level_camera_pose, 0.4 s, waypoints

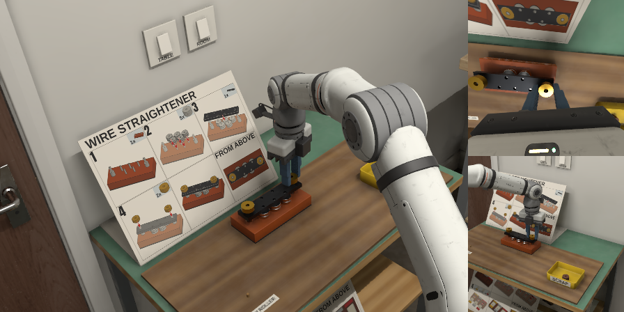R 61 738 956, 0 100 0, 63 0 78, 29. Camera 825, -6 57 82, 100 10 0
R515685489500600500563500578029

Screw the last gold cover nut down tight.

R515684489500600500557500582044
